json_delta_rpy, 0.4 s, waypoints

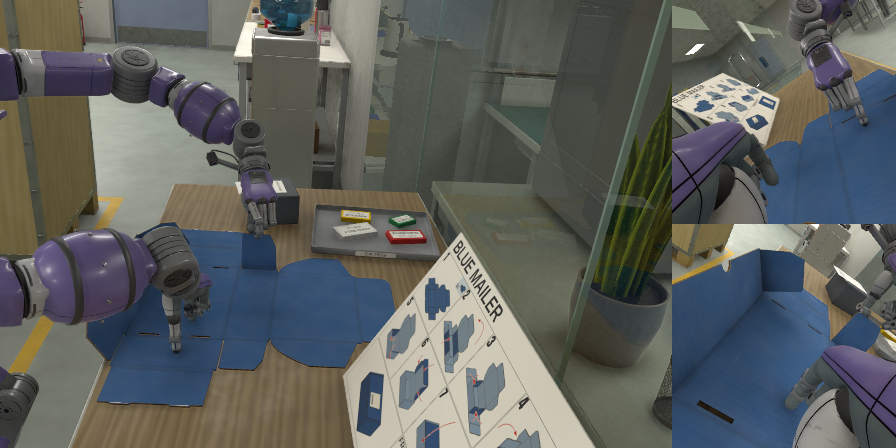R 529 -112 17, 1 1 -100, 9 100 1, 51, tips 15 1 124, 14 89 126, 6 44 73, -10 40 65. L 627 119 77, 9 -30 -95, -26 91 -31, 24, tips 17 -22 105, 16 -78 108, 6 -44 74, -10 -40 66. Base. Camera 715 -982 636, 6 90 -42, 100 -3 8

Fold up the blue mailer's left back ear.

{"right": {"position": {"x": -1.7, "y": -0.6, "z": -10.9}, "rotation": {"roll": -1.2, "pitch": 0.7, "yaw": 0.4}, "grip": 0.56, "thumb": {"thumb_x": 0.4, "thumb_y": -0.1, "thumb_z": 0.4}, "index": {"index_x": 1.6, "index_y": 4.2, "index_z": -0.2}, "middle": {"middle_x": 0.0, "middle_y": 0.0, "middle_z": 0.1}, "ring": {"ring_x": 0.0, "ring_y": 0.0, "ring_z": -0.8}}, "left": {"position": {"x": 6.6, "y": -57.5, "z": -25.2}, "rotation": {"roll": 4.1, "pitch": 1.3, "yaw": 1.8}, "grip": 0.32, "thumb": {"thumb_x": 0.0, "thumb_y": 6.5, "thumb_z": 2.3}, "index": {"index_x": 0.0, "index_y": -0.1, "index_z": 0.0}, "middle": {"middle_x": 0.0, "middle_y": -0.6, "middle_z": 0.1}, "ring": {"ring_x": 0.0, "ring_y": 0.0, "ring_z": 0.7}}, "base": {"forward": 0.0, "left": -0.2, "turn_left": 0.0}}
